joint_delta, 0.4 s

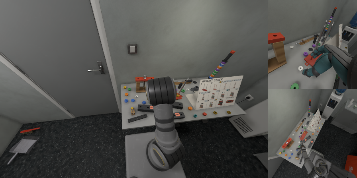R joints -25 26 -37 128 55 -13 23, 497 -132 165, 47 12 -87, 27 -96 1, 52, tips 12 7 105, 17 71 106, 3 72 105. Torso joints 580. Base. Camera 17 149 790, 66 -8 -75, -12 -99 0

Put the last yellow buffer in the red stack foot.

R322514501508662454454501t500500500i500500500m500500500
